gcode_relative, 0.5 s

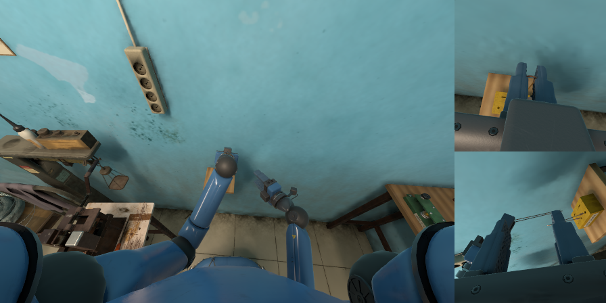R 461 -137 295, 85 46 -25, -22 -12 -97, 50. L 581 4 319, 77 1 -63, -9 -99 -11, 11. Base. Head 0 50. Camera 107 0 907, 64 0 -77, 0 -100 0

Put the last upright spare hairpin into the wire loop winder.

T2 G91 G1 X-28.2 Y23.3 Z65.6 A-3.0 B2.3 C-4.4 S5.6
